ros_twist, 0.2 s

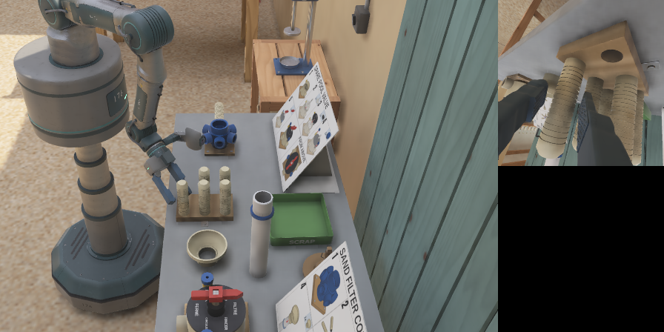R 485 -266 83, 71 -44 -54, 52 85 0, 47. Base. Camera 899 -1351 1192, -15 74 -65, 97 22 3

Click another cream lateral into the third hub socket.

twist: {linear: {x: 0.041, y: -0.043, z: -0.042}, angular: {x: 0.00, y: 0.00, z: 0.00}}
gripper: {position: 0.047}
cmd_vel: {linear: {x: 0.000, y: 0.000}, angular: {z: 0.00}}
